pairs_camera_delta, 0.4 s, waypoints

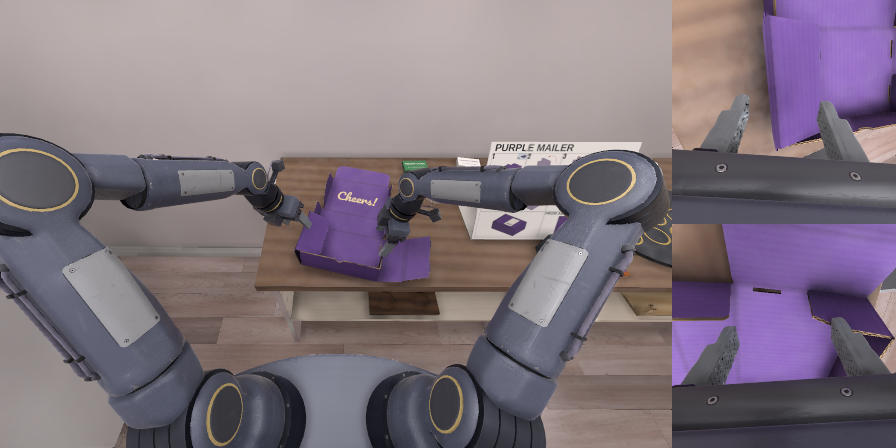R 134 46 771, -24 61 76, -2 78 -63, 81. L -108 -5 732, 35 39 85, 89 14 -43, 60. Base. Head 0 52. Camera 1511, 0 -61 -79

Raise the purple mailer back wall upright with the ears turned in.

R: position x=+1 y=+5 z=+6 rotation rx=+1.2 ry=+0.2 rz=-0.4 grip=+1 | L: position x=+14 y=+8 z=-18 rotation rx=+1.4 ry=+4.4 rz=+15.0 grip=-8 | base forward=+0 left=+0 turn_left=+0.0 | head pan=-0.1 tilt=+0.0
